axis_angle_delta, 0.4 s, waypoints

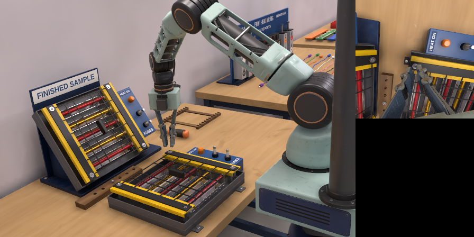R 590 -125 112, 0 0 -100, -90 -43 -1, 12. Base. Camera -316 909 714, 60 -72 -36, -79 -61 -8

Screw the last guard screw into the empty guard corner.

position: 3.4 6.4 0.1; rotation: 0.00 0.00 1.00 27.7
